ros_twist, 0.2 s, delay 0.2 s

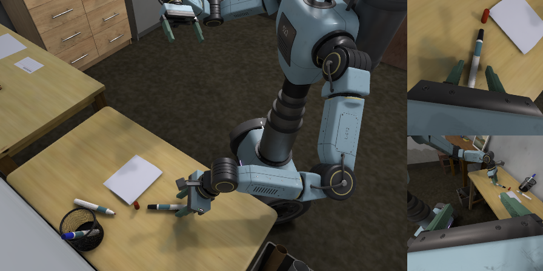R 444 -37 294, -23 87 -44, 87 38 31, 110. L 521 440 25, 57 -9 -81, -15 -99 0, 50. Camera 521 825 802, -11 -64 -76, -99 15 2

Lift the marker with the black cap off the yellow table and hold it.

right_twist: {linear: {x: 0.000, y: 0.000, z: 0.000}, angular: {x: 0.00, y: 0.00, z: 0.00}}
right_gripper: {position: 0.110}
left_twist: {linear: {x: 0.006, y: -0.001, z: -0.005}, angular: {x: 0.00, y: 0.00, z: 0.00}}
left_gripper: {position: 0.009}
